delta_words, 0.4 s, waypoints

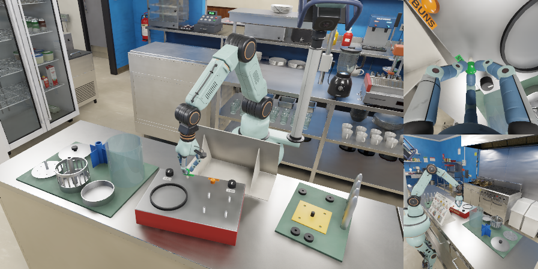R -36 721 946, 0 100 0, -97 0 -24, 15, tips 0 -15 146, 14 8 146, -13 8 146. Base. Camera 852, 2 50 86, 100 -3 0

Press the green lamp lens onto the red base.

R right 1 down 25 close 15t500510495i488493493m513493493 B500500500
